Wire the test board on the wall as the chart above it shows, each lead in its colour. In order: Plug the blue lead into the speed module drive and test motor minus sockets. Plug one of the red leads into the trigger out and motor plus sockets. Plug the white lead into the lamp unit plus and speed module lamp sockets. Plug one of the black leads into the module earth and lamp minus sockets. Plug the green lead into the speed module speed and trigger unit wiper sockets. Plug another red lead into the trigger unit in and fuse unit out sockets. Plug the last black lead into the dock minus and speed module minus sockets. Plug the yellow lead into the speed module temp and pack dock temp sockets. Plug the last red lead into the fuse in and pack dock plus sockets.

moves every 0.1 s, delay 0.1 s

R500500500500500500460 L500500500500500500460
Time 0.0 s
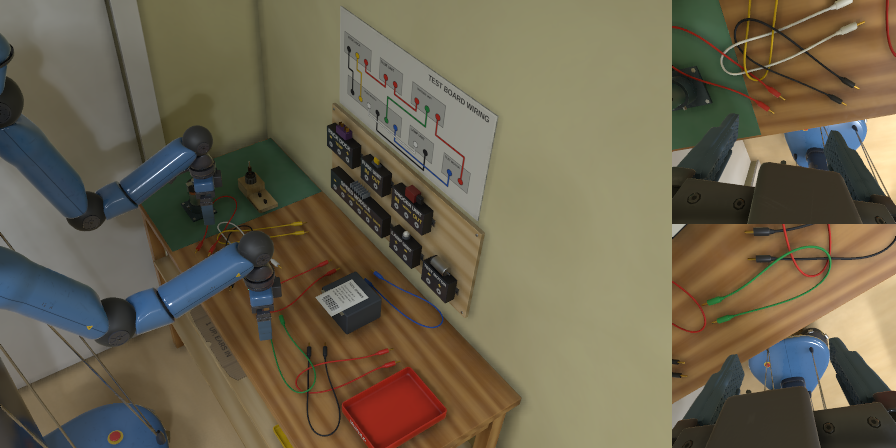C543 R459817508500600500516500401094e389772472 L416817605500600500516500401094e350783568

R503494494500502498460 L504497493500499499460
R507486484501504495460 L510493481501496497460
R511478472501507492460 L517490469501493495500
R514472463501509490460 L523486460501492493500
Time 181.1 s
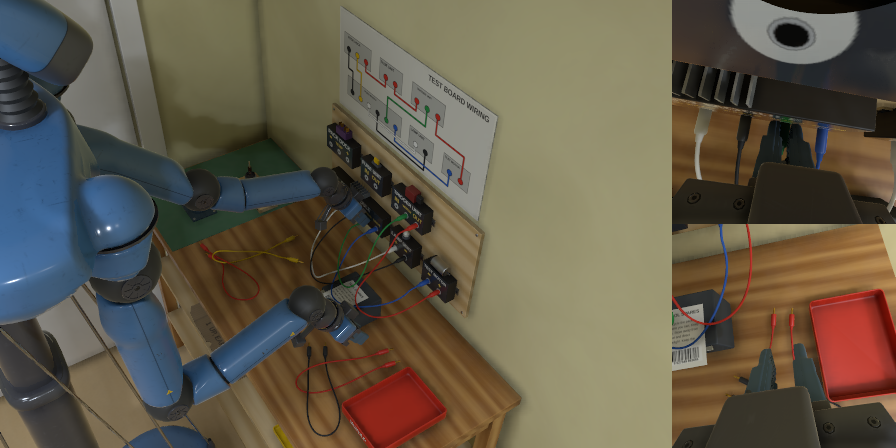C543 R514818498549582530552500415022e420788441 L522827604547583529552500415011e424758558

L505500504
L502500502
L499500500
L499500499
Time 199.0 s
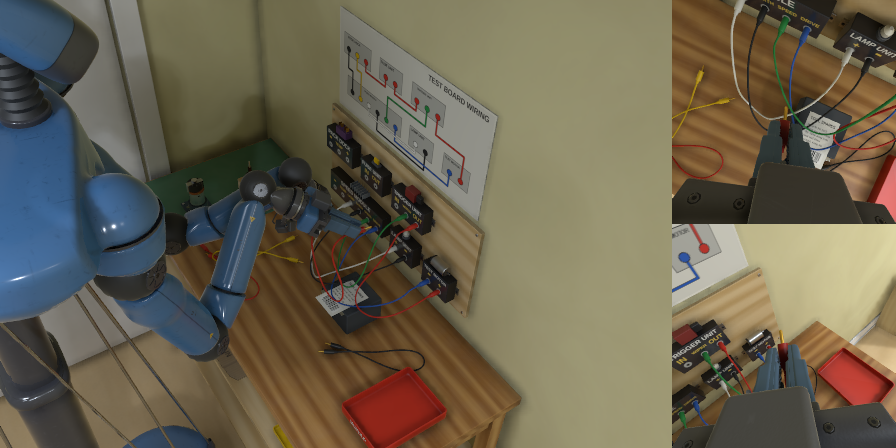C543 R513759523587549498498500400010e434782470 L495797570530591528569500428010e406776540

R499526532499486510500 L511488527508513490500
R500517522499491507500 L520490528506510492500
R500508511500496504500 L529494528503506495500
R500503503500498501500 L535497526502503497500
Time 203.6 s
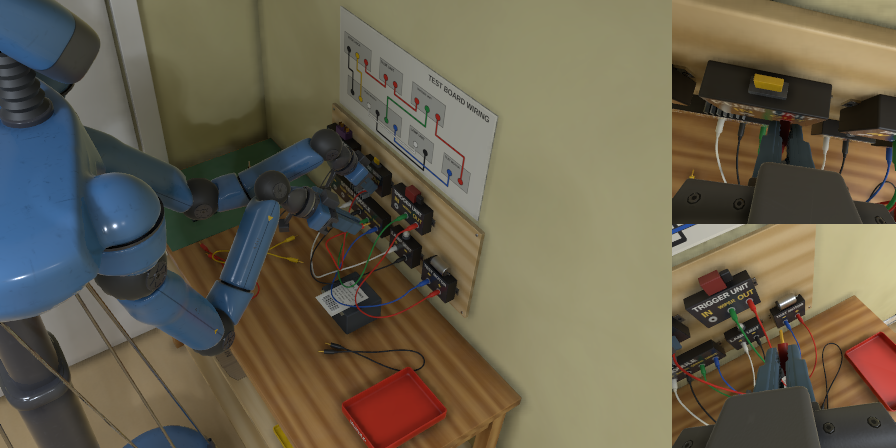C543 R513770537578562514518500402010e436780472 L525791597550581531553500415011e423762553

L499499499500501500512
hold
hold
hold
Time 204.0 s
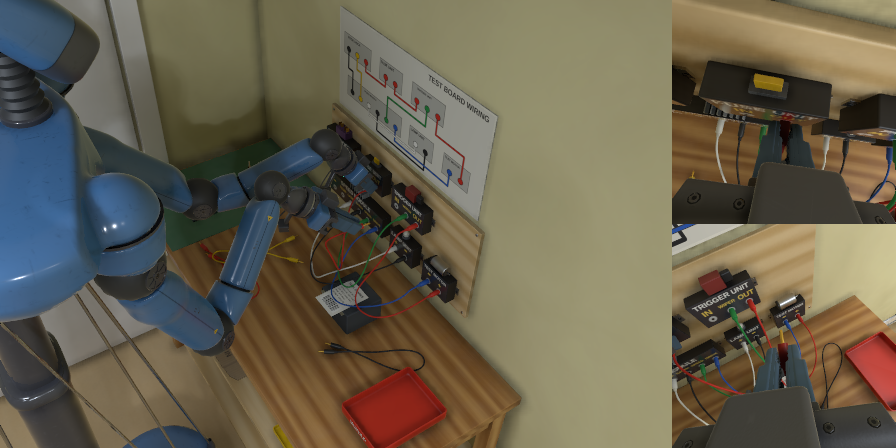C543 R513770537578562514518500402010e436780472 L525792597550581530552500415011e422762553

hold
hold
L497498498
L493494495
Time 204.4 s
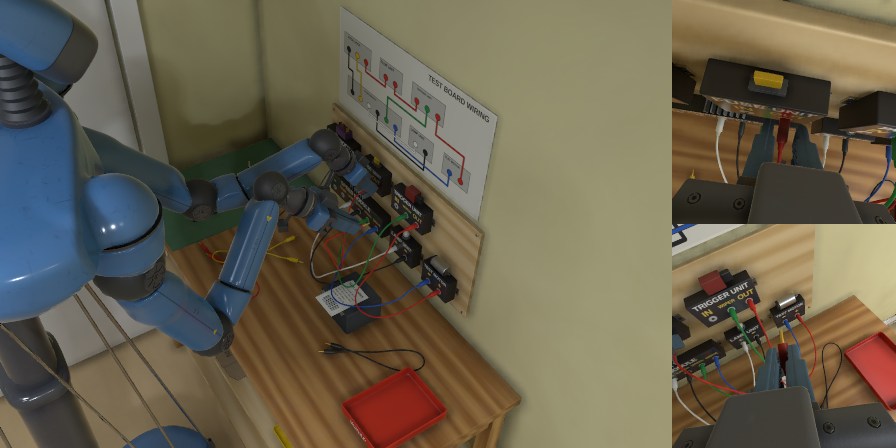C543 R513770537578561514518500402010e436780472 L525791597550581530552500415023e422762553

L483491489
L470491481
L461495474
L457500471
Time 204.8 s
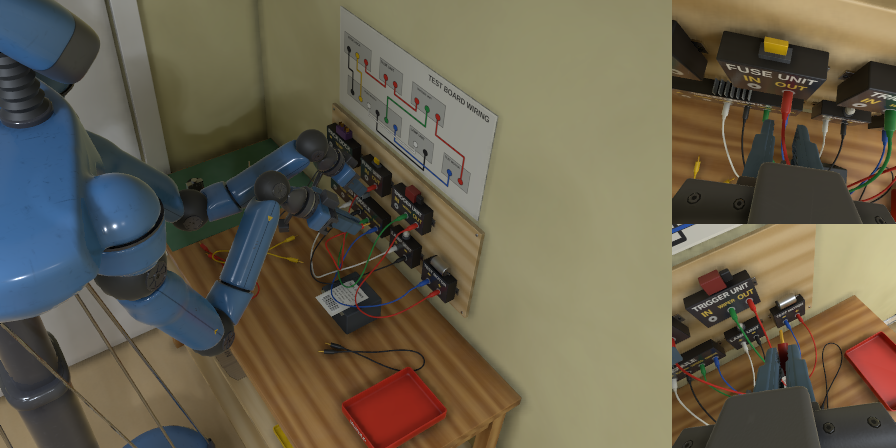C543 R513770537577562514518500402010e436780472 L515788591550581530552500414023e417767550

L457508471
L459517471
R500504505500498502500 L462525472
R500511513499495504500 L464530473
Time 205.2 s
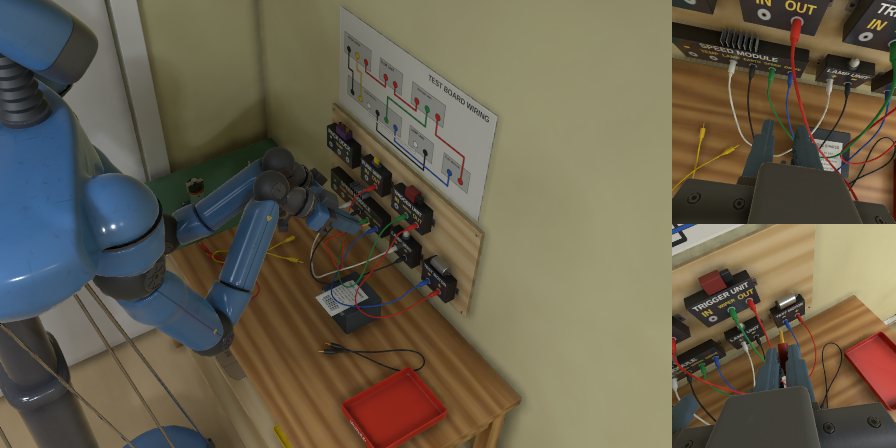C543 R513770537577562515519500402010e436780472 L497793579550581530552500414023e400779542

R499518523498491507500 L467534474499499501500
R498524531497487509500 L470536475
R499528536496486510500 L475540477
R500529537496485511500 L480545481
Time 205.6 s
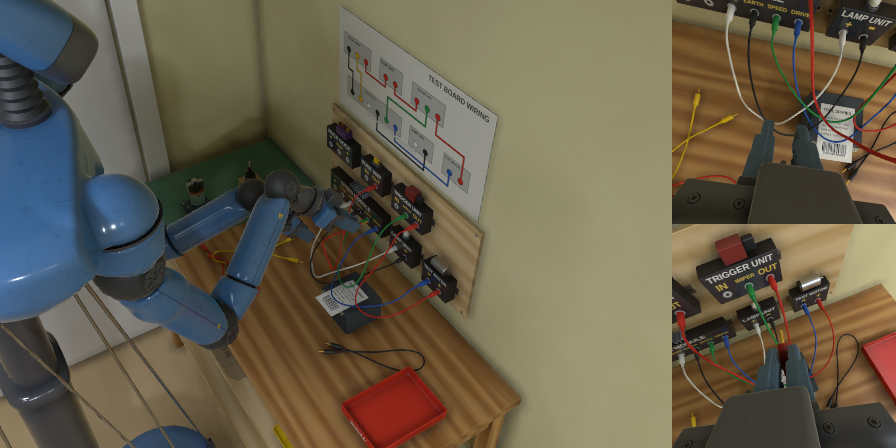C543 R513778546569569522531499405010e438779475 L484806569549582530553500415023e382786536

R505526537496486510500 L487547485
R514521536497489508500 L494545488
R524515533498492506500 L498534493
R531508529499496503500 L499518497
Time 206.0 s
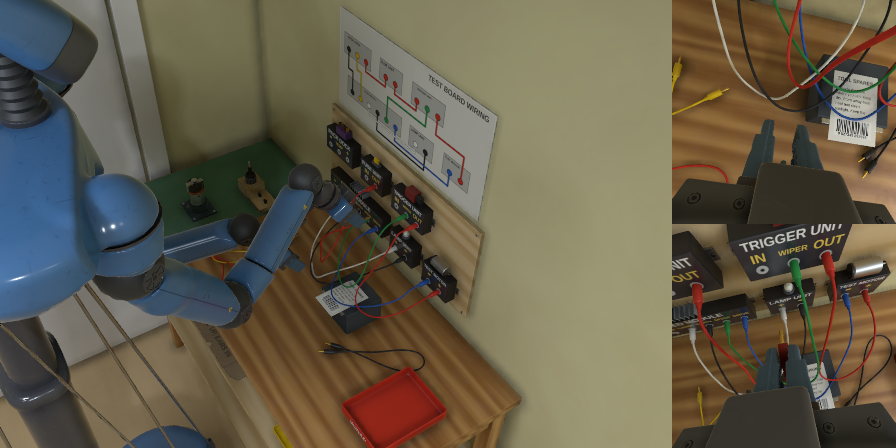C543 R517790564552580529550500413010e445773483 L477827561549582530553500415023e370788533

R531502523 L500506499
R526499517500499500500
R517498511
R507498504
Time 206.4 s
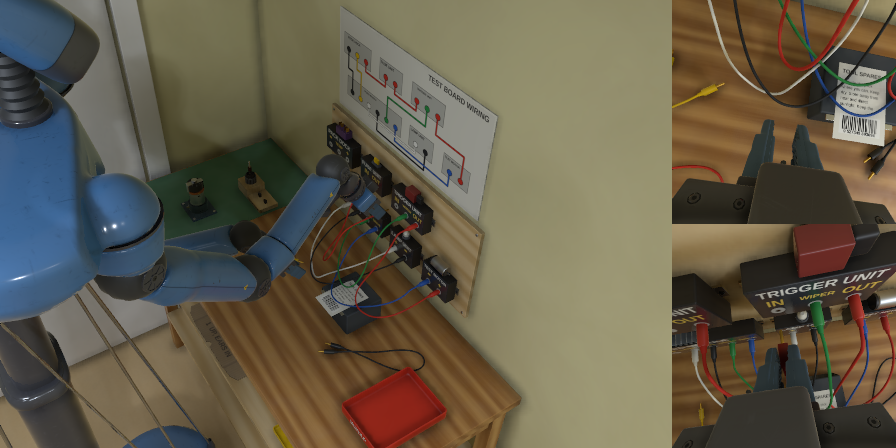C543 R529792573549582530552500415010e455762491 L478831561549582530553500415023e369788532

R501499500
hold
hold
hold
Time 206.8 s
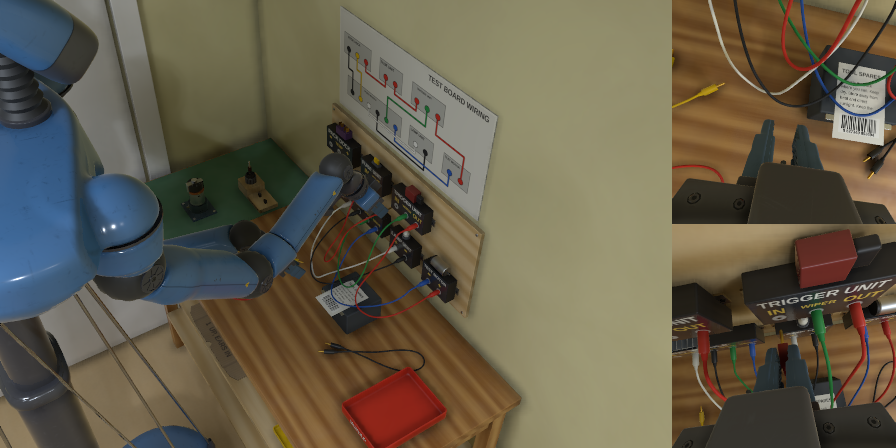C543 R530791574550581530552500415010e456761493 L477830561549582530553500415023e369788532

hold
hold
L500499501
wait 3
R503500502
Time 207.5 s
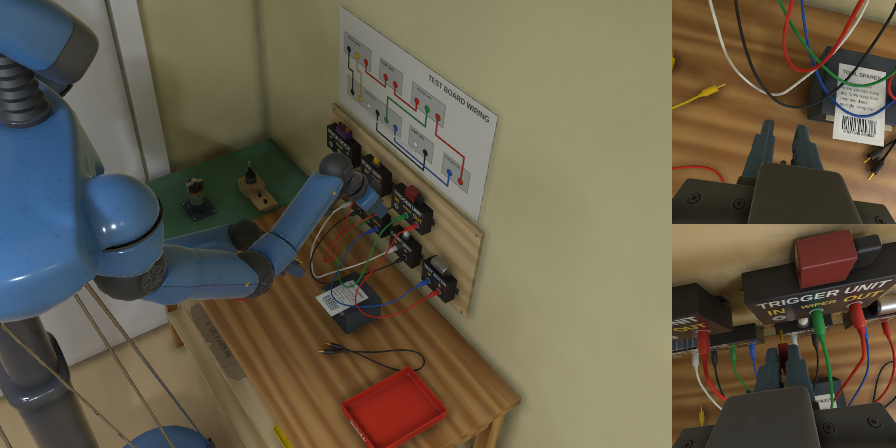C543 R530791574550581530552500415010e456761493 L478830561549582530553500415023e370788533

R506500503
R507499503
R506500503
R505500503
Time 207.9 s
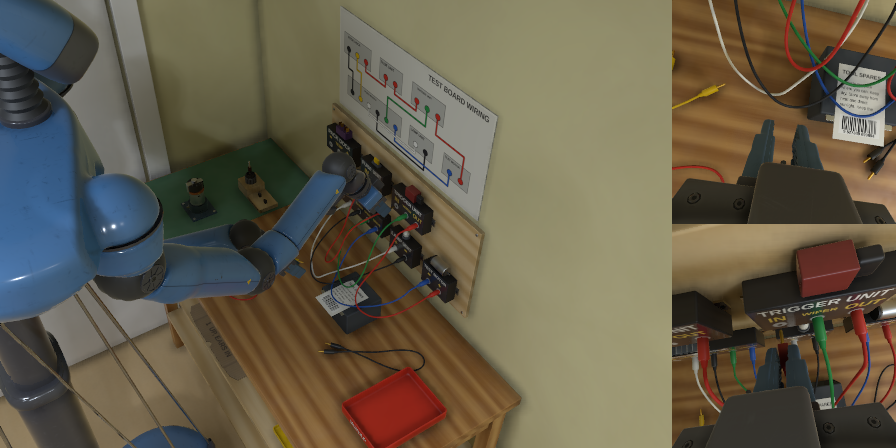C543 R533791575550581530552500415010e457759494 L478830561549582530553499415023e370788533

R505499503
R504499503
R504500502
hold
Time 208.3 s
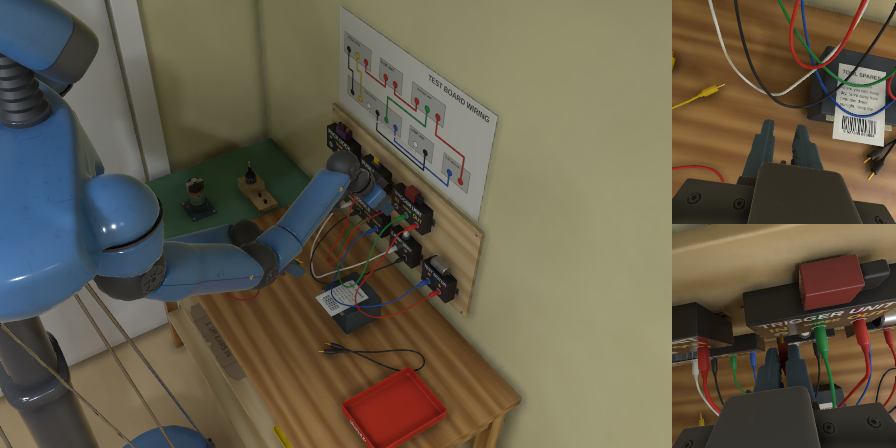C543 R535791576550581530552500415010e459757495 L478830561549582530553499415023e370788533

R502500501
hold
hold
R504500502
R507500504
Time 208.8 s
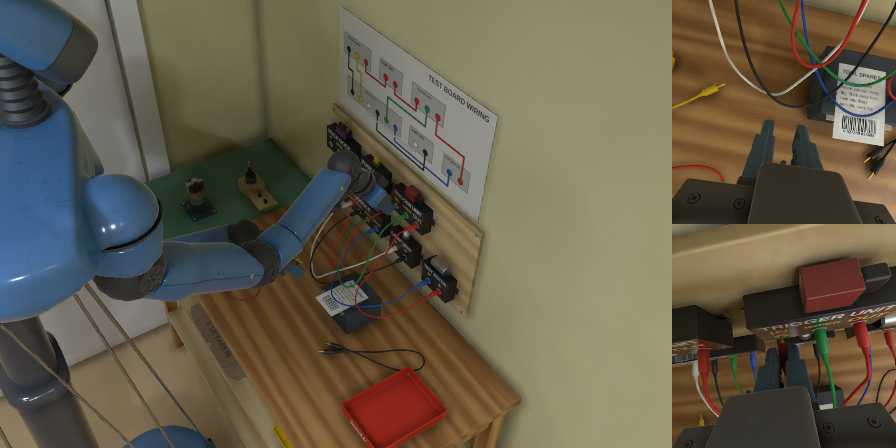C543 R535791576550581530552500415010e459756495 L477830561549582530553499415023e370788533

R508500505
R509500505
R511500506 L501501500500500501500
R511500507
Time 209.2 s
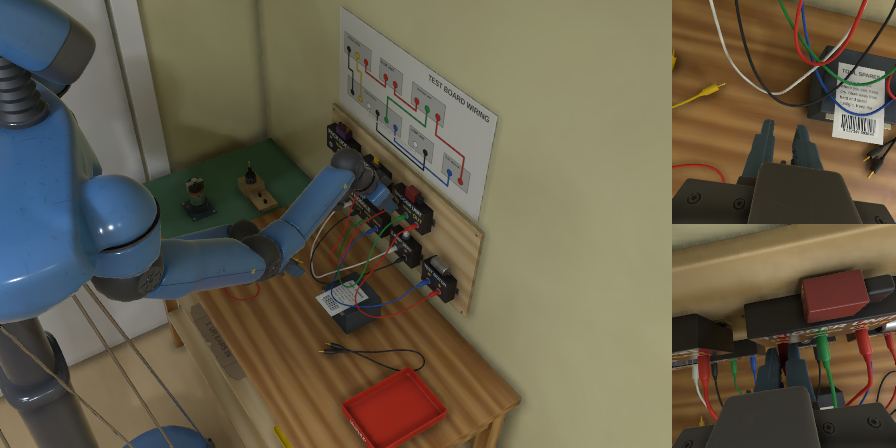C543 R537791577549582530552500415010e461753497 L477830561549582530553499415023e370788532

R510500506
hold
hold
hold
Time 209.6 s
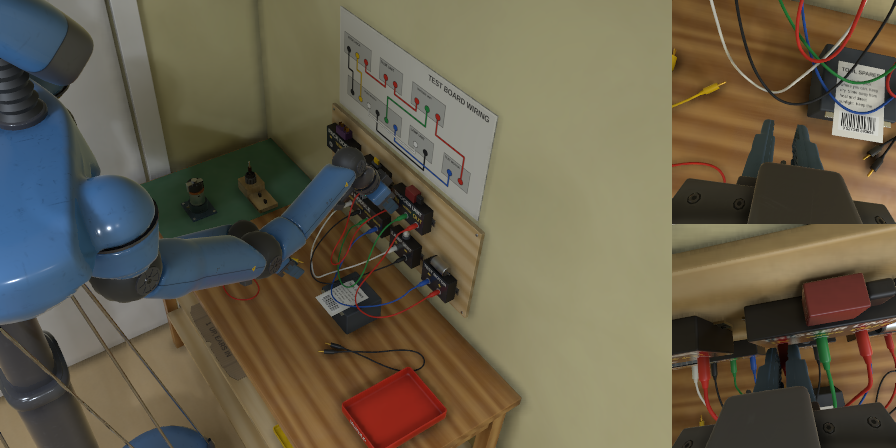C543 R537791578548583529552500415010e462751498 L477830561549582530553500415023e370788532

R507500504
R504500502
R501500500
R499500499
